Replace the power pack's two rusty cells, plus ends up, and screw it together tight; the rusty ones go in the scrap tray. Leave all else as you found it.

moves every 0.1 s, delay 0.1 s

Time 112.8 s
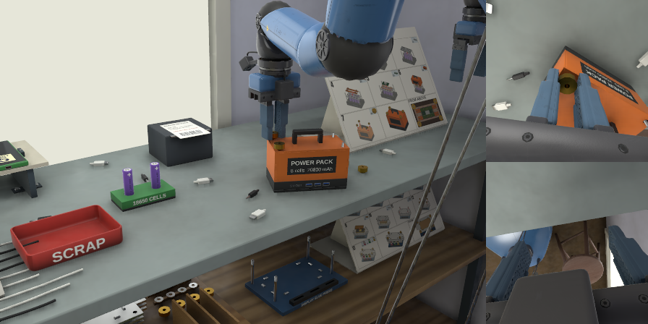C521 R635561546500600500579500561094e631527470 L516582495500600500587500549021e538524419

hold
L500500500501487500500
L500500500501463500500
L500500500500447500500
L500500500500442500500
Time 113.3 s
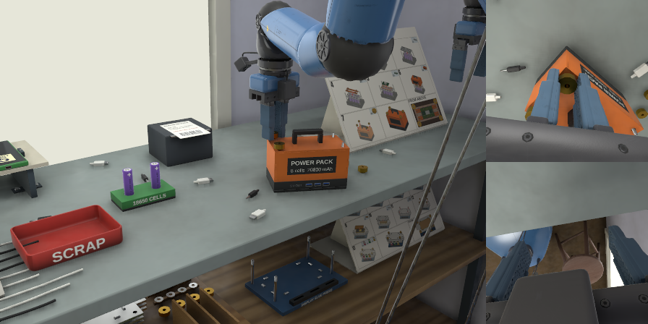C521 R635561546500600500579500561094e631527470 L516582495500600500563500577021e538524419

L500500500500442500500
L500500500500442500500
L500500500500442500500
L500500499500442500500
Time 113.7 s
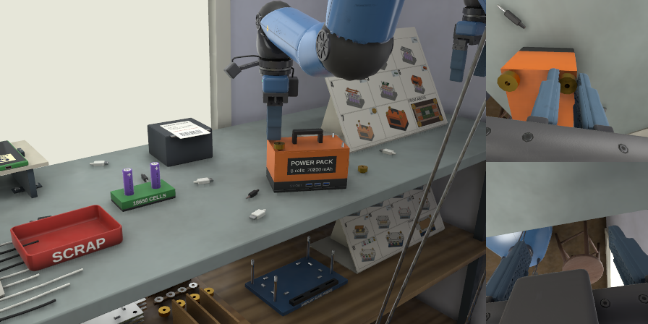C521 R635561546500600500579500561094e631527470 L516582496500600500479500598021e538524419

L500500499500442500500
L500500499500442500500
L500500499500441500500
L500500499500442500500
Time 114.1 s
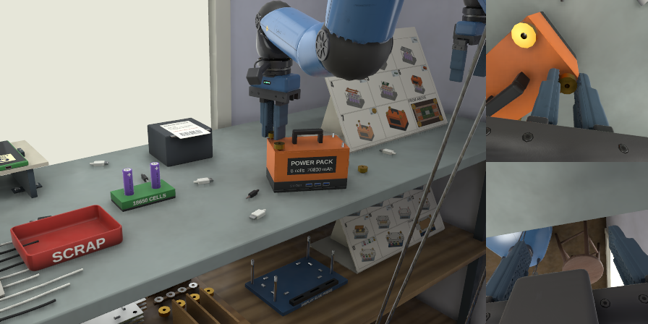C521 R635561547500600500579500561094e631527470 L516582496500600500411500545021e538524419

L500500499500442500500
L501500499500442500500
L501500498500441500500
L501500498500442500500
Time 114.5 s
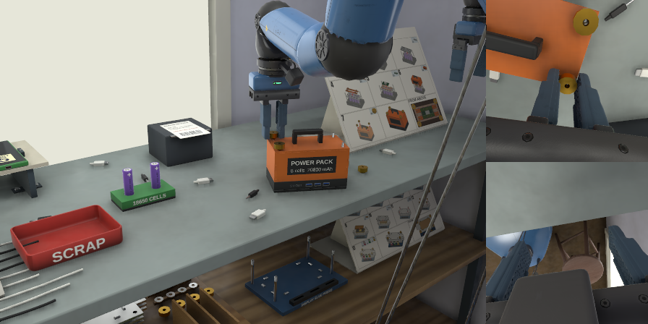C521 R635561547500600500579500561094e631527470 L515582496500600500409500458021e538524419

L501500499499442500500
L501500499499442500500
L501500499500442500500
L502500499500442500500
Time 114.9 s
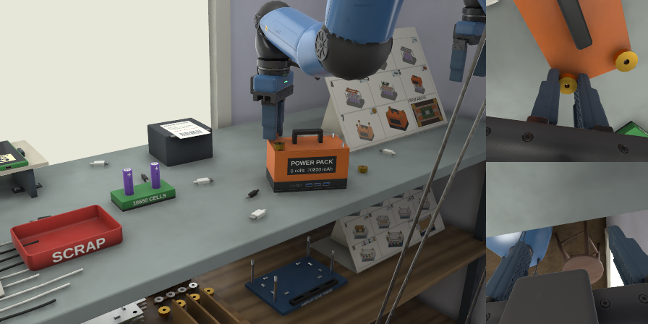C521 R635561546500600500579500561094e631527470 L515582496500600500476500403021e538524419

L502500499500442500500
L502500499500442500500
L502500500500442500500
L501500500500442500500
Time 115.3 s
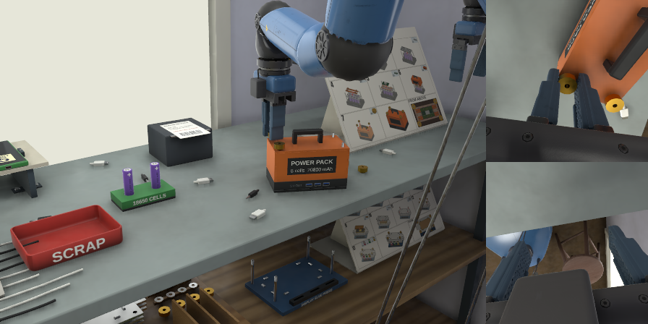C521 R635561546500600500579500561094e631527470 L515582495500600500561500421021e538524418

L501500500500442500500
L501500500500442500500
L501500500500455500500
L501500500500479500500
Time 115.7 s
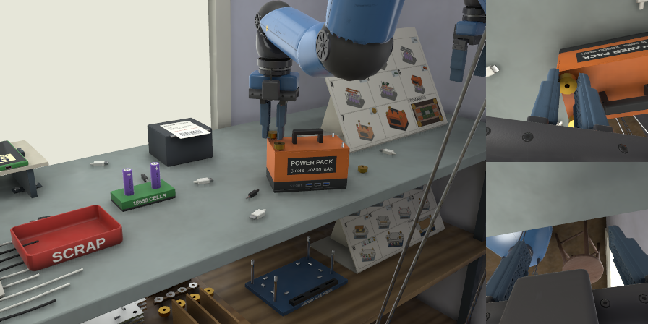C521 R635561546500600500579500561094e631527470 L516582495500600500600500495021e538524418

L501500500500495500500
hold
hold
L501500500500500500510
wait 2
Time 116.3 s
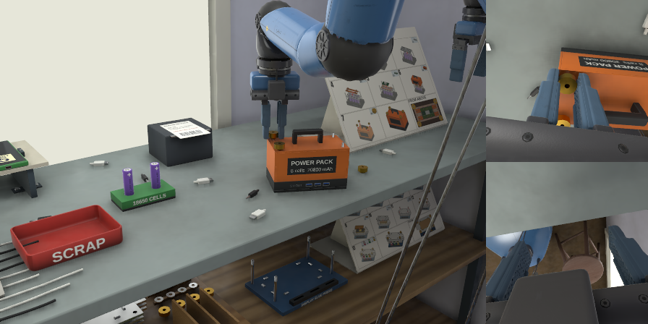C521 R635561546500600500579500561094e631527470 L516582495500600500600500506021e538524418

hold
hold
hold
L500500500500513500500
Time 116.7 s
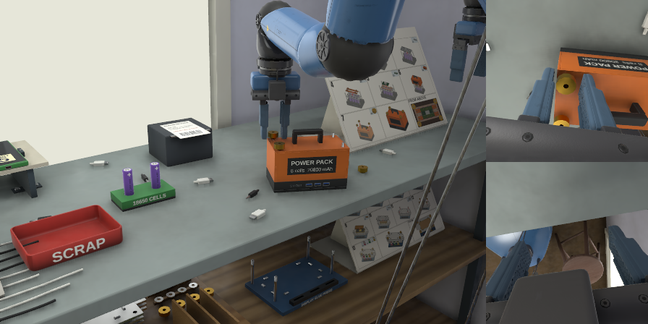C521 R635561546500600500579500561094e631527470 L516582495500600500600500506031e538524418

L499500500500535500500
L499499500500550500500
L500499500500555500500
L500500500500555500500
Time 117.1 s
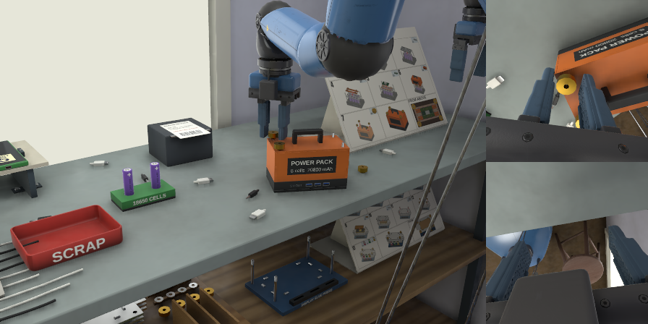C521 R635561546500600500579500561094e631527470 L516582495500600500581500442031e538524419

L500500500500555500500
L500500500500555500500
L500500500500555500500
L500500500500555500500
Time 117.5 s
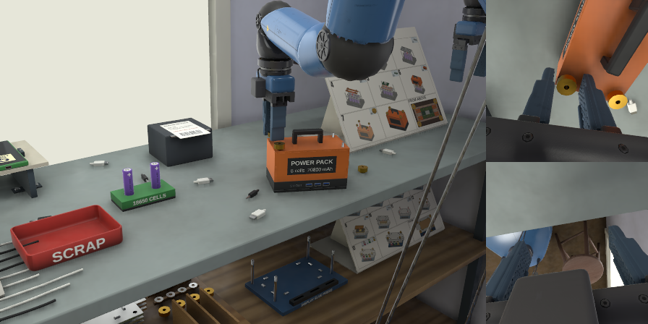C521 R635561546500600500579500561094e631527470 L516582496500600500510500401031e538524418

L500499500500555500500
L500499499500555500500
L500500499499555500500
L500500500499555500500
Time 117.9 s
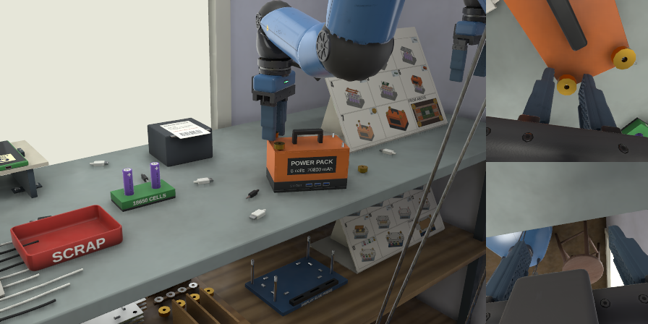C521 R635561546500600500579500561094e631527470 L516582495500600500432500427031e538524418

L500500500500555500500
L500500500500555500500
L500500500500555500500
L500499500500555500500
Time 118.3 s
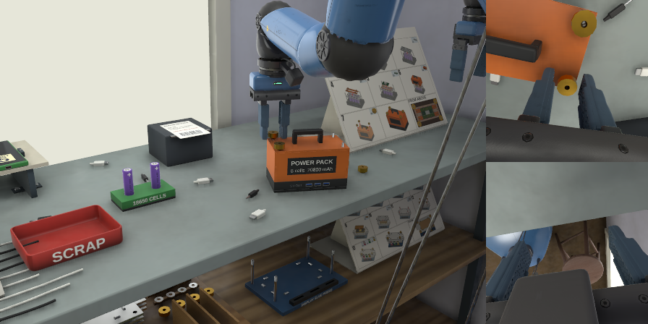C521 R635561546500600500579500561094e631527470 L516582495500600500400500503031e538524418

L500499500500555500500
L500500500500542500500
L500500500500519500500
hold
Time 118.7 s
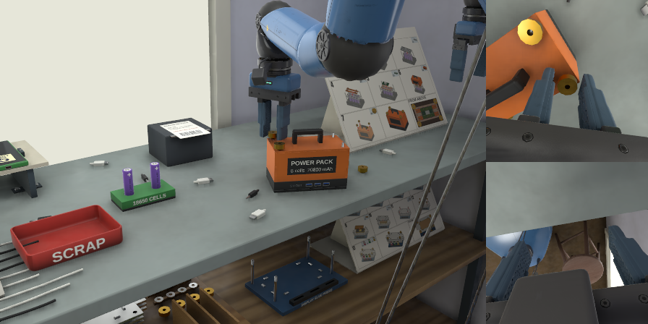C521 R635561546500600500579500561094e631527470 L516582495500600500419500558031e538524418

hold
L500500500500500500481
hold
hold
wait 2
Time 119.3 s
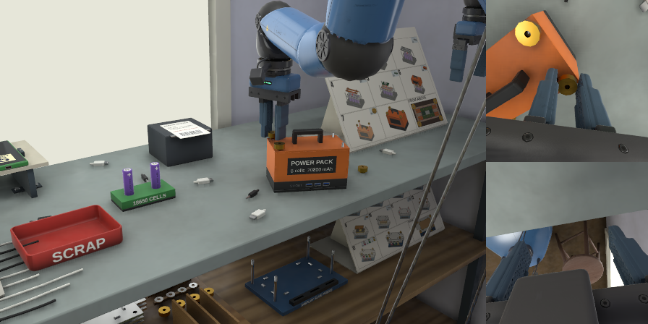C521 R635561546500600500579500561094e631527470 L516582496500600500419500558021e538524419

hold
L501499499500496500500
L500499500500477500500
L500499500500456500500
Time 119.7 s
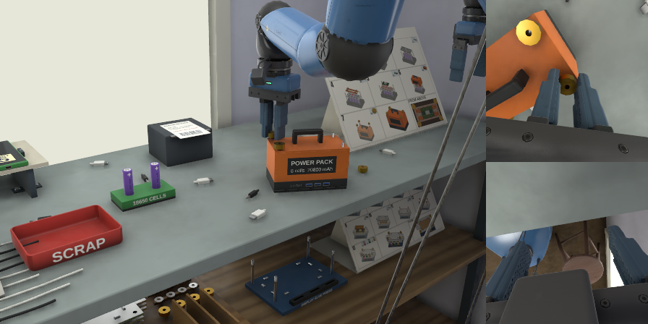C521 R635561546500600500579500561094e631527470 L516582496500600500411500545020e538524419

L500499500500446500500
L500499500500445500500
L500499500500445500500
L500499500500445500500
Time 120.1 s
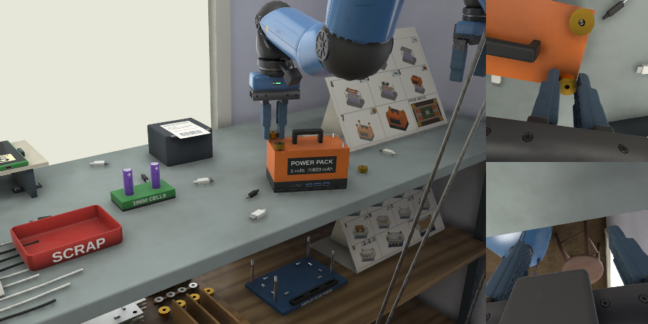C521 R635561546500600500579500561094e631527470 L516582496500600500407500464020e538524419

L500499500500445500500
L500499500500445500500
L500499500500445500500
L500499500500445500500
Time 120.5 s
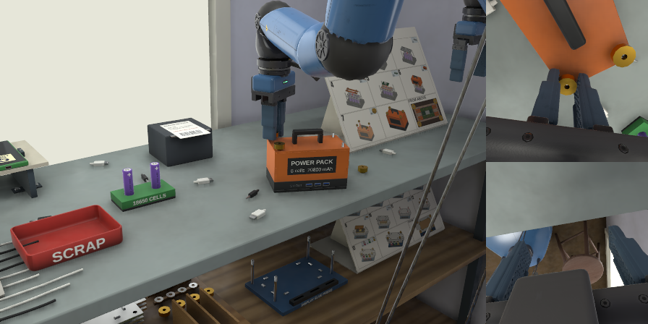C521 R635561546500600500579500561094e631527470 L516582496500600500465500406020e538524419

L501500500500445500500
L501500500500445500500
L500500500500445501500
L500499500500445500500
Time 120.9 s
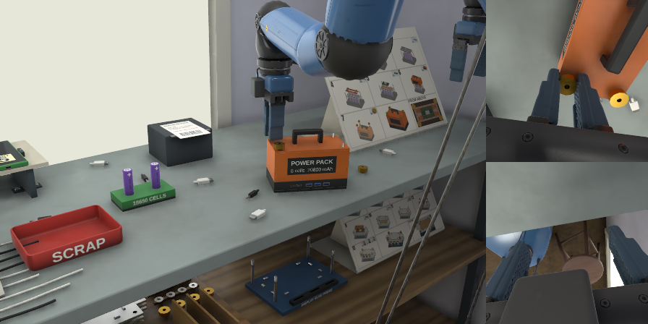C521 R635561546500600500579500561094e631527470 L516582496500600500548500412020e538524419

L500499500500445500500
L500500500500445500500
L500500500500445500500
L500499500500449501500
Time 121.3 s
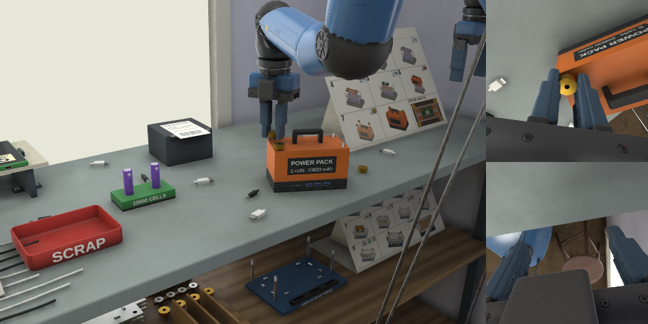C521 R635561546500600500579500561094e631527470 L516582496500600500597499477020e538524419

L500494500500468501500
L501489500
L500492500
hold
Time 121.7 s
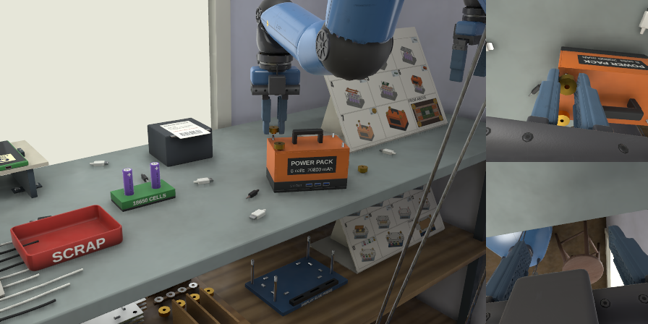C521 R635561546500600500579500561094e631527470 L516579496500600500600500505020e538524419

hold
hold
L500495500500502500500
L500492500500505500500
L498494502500517500500
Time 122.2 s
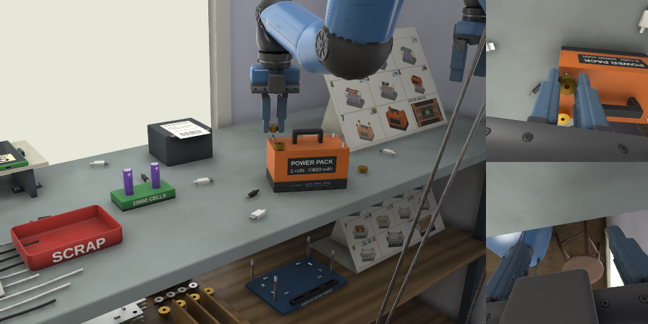C521 R635561546500600500579500561094e631527470 L515578496500600500600500503020e538524419

L495497504500531500500
L493499505500541499500
L493500506500546499500
L493500506500548500500
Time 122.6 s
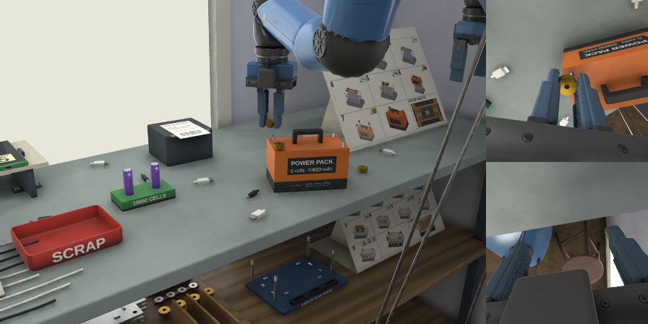C521 R635561546500600500579500561094e631527470 L513577497500600500589500454020e536523422

L492499506500549500500
L492499506500549500500
L493499506500549500500
L493500506500550500500
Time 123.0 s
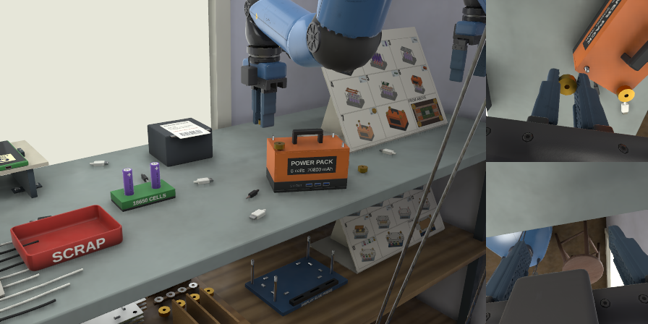C521 R635561546500600500579500561094e631527470 L510576500500600500533500406020e534521425

L493502506500549500500
L492512506500549500500
L492523507501549500500
L493535506501549500500
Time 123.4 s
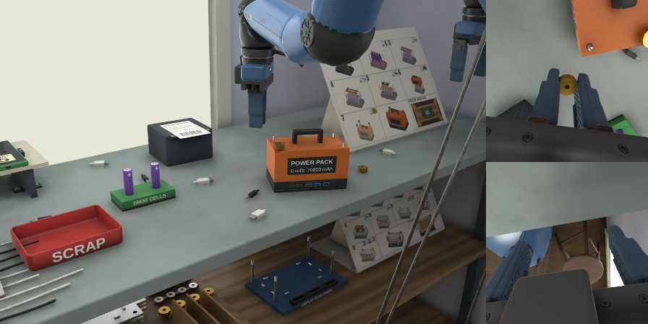C521 R635561546500600500579500561094e631527470 L506580503500600500459500409020e532520428

L493542506500548500500
L494541505500541500500
L495536504501531500500
L497527502501518500500
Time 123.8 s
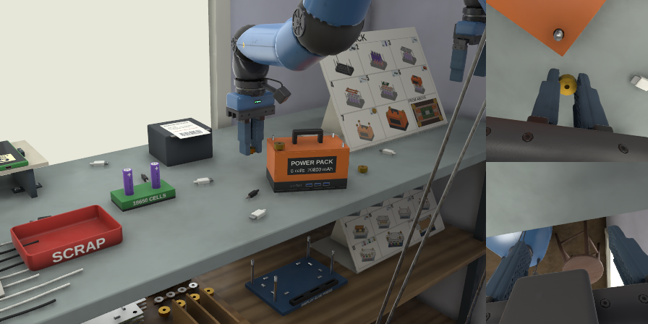C521 R635561546500600500579500561094e631527470 L503598505500600500411500454020e529516435

L499517501500508500500
L500508500
hold
hold
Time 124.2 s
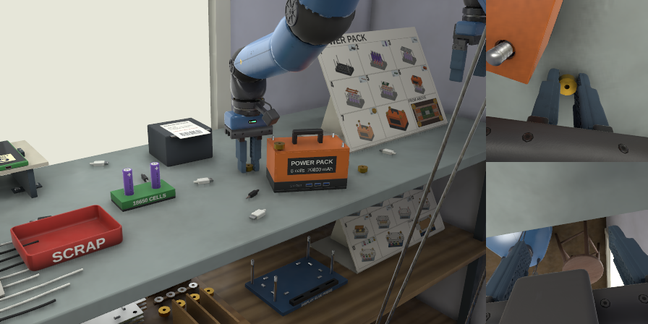C521 R635561546500600500579500561094e631527470 L503605506500600500406500465020e528515437

L500500500500500500512
hold
hold
hold
hold
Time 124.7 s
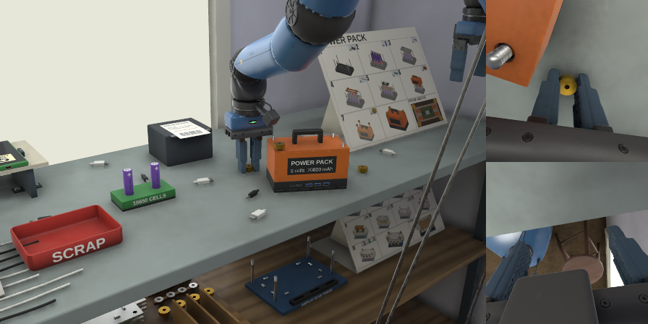C521 R635561546500600500579500561094e631527470 L503605506500600500406500465031e528514437

hold
L500497499
L500487500
L500475500
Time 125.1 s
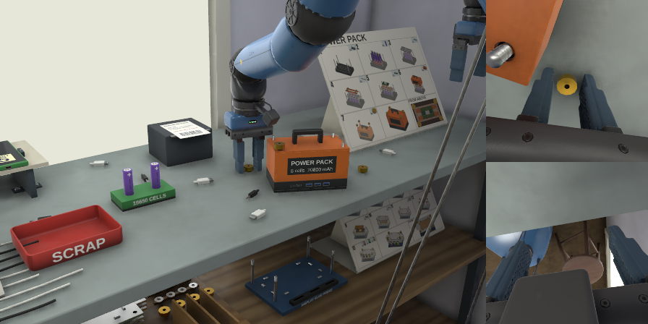C521 R635561546500600500579500561094e631527470 L503604506500600500406500465032e529515436

L501460500
L501449499500501500500
L501451497500506500500
L502460495500514500500
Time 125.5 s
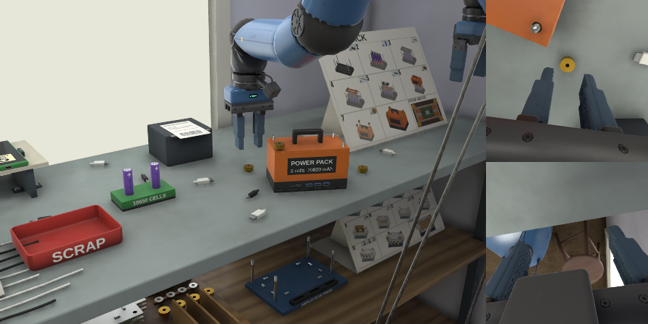C521 R635561546500600500579500561094e631527470 L503585506500600501406500467032e531519431

L505474491499528500500
L507487487499542500500
L508493485500550500500
L509494484500552500500
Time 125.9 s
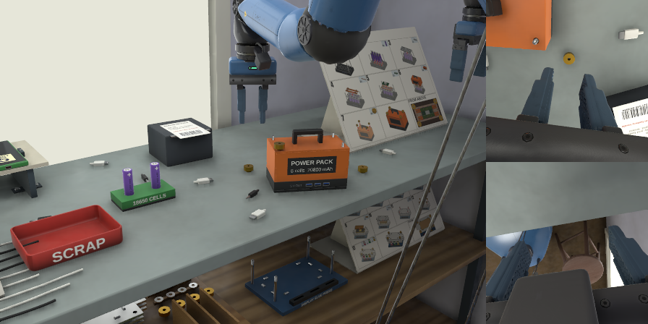C521 R635561547500600500579500561094e631527470 L505575501500600500401500516032e533521425

L509494483499552500500
L508494484499551500500
L508494484500551500500
L508494484500551500500
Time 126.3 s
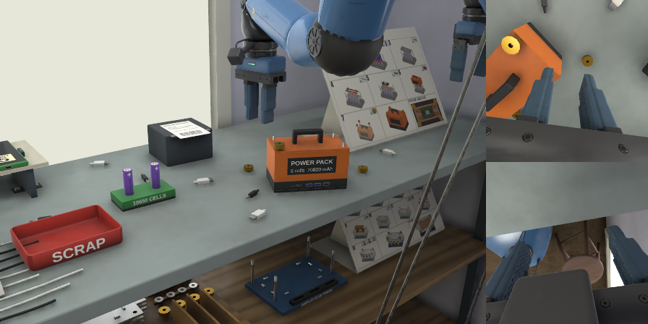C521 R635561546500600500579500561094e631527470 L509572494500600500442500582032e536524418

L508494484500552500500
L508494484500552500500
L509494484499551500500
L509495484499551500500
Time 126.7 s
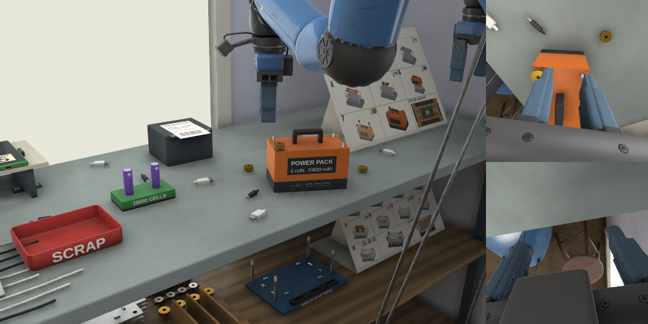C521 R635561546500600500579500561094e631527470 L513570487500600500518500598032e539526412

L508495484500551500500
L507496485500547499500
L505504489499534499500
L503511494500520500500
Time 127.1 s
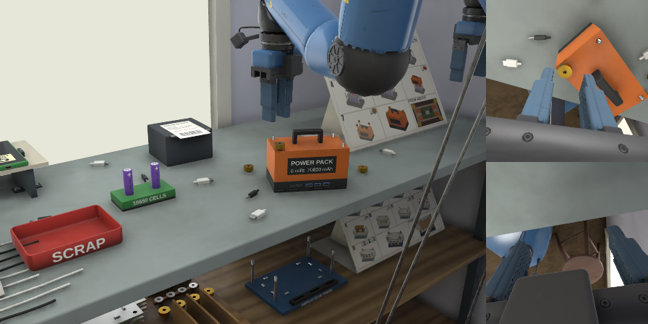C521 R635561546500600500579500561094e631527470 L517568480500600500579500561032e541527406

L503510498500509500500
L503506500
L501503501
L500501500500500500500
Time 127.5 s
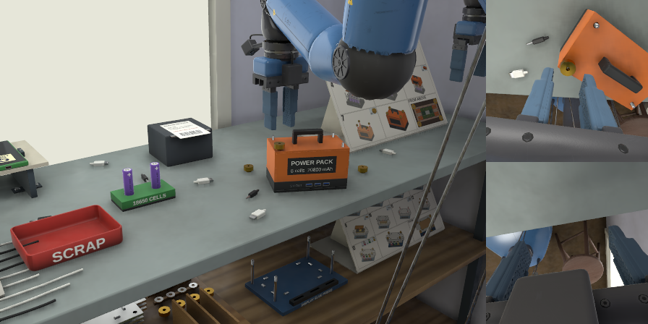C521 R635561546500600500579500561094e631527470 L518572480500600500586500551032e541527405

hold
hold
L500507500
L500515500
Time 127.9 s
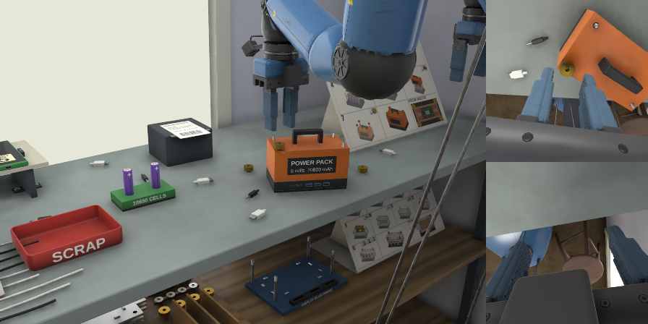C521 R635561546500600500579500561094e631527470 L518573480500600500586500551032e541527405

L501518500
L501516500
L500513500
L500510499
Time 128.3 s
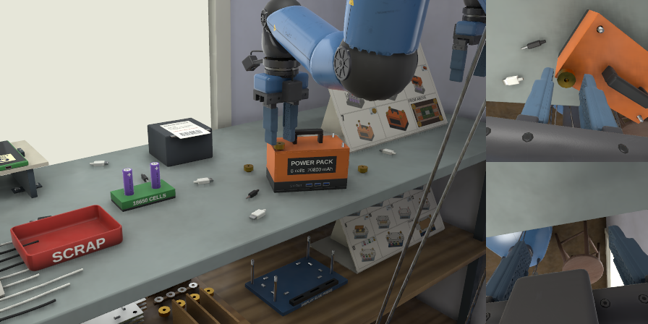C521 R635561546500600500579500561094e631527470 L518581480500600500586500551032e542527404

L500505500
hold
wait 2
L500500499500500500480
hold
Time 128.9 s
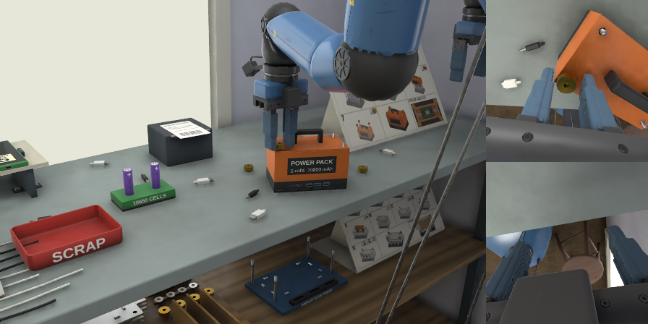C521 R635561546500600500579500561094e631527470 L518582480500600500586500551032e542527404

hold
hold
hold
hold
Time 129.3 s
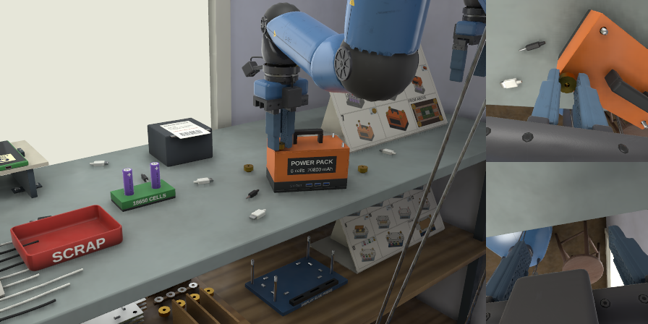C521 R635561546500600500579500561094e631527470 L518582480500600500586500551020e542527403

L500500500
L500502500500500500492
L500502500500487500500
L500502500500463500500
L500502500500446500500
L500502500500442501500
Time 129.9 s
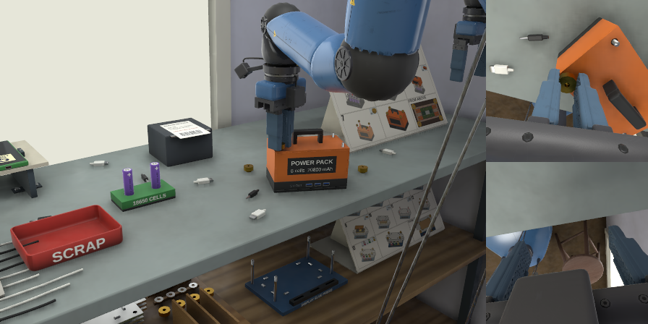C521 R635561546500600500579500561094e631527470 L518582480500600500553500585020e542527404

L499502500500441501500
L499502500500441500500
L499502500500441500500
L499502500500441500500
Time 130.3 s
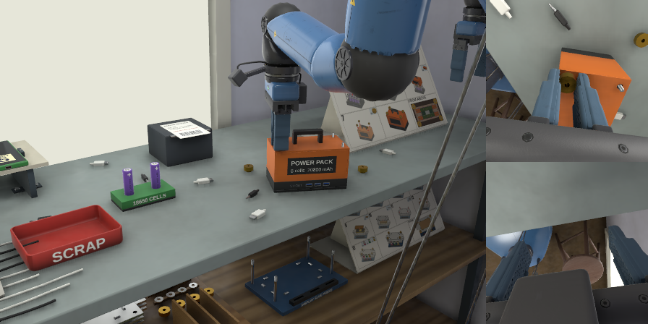C521 R635561546500600500579500561094e631527470 L518582480500600500467500594020e542527404

L500502500500441500500
L500502500500441500500
L500502499500441500500
L500502499500441500500
